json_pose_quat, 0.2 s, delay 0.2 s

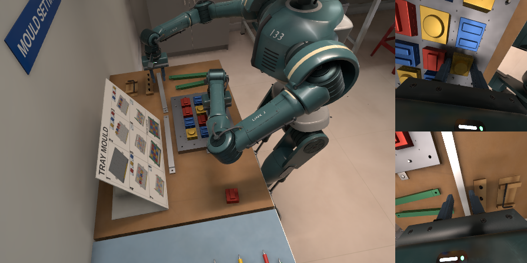R 508 -280 82, 0 0 -100, 100 6 0, 36. L 284 -19 41, 0 0 -100, -100 -1 0, 45. Base. Camera 426 718 832, -5 -65 -76, -99 15 -6
{"right": {"position": [0.508, -0.280, 0.082], "rotation": [0.000, -0.685, -0.729, 0.000], "gripper": 0.036}, "left": {"position": [0.284, -0.019, 0.041], "rotation": [0.001, 0.712, -0.702, 0.001], "gripper": 0.045}, "base": [0.000, 0.000, 0.000]}

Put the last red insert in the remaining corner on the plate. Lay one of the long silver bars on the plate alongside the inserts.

{"right": {"position": [0.506, -0.280, 0.027], "rotation": [0.001, -0.685, -0.729, 0.000]}, "left": {"position": [0.286, 0.021, 0.080], "rotation": [0.001, 0.707, -0.707, 0.002]}}
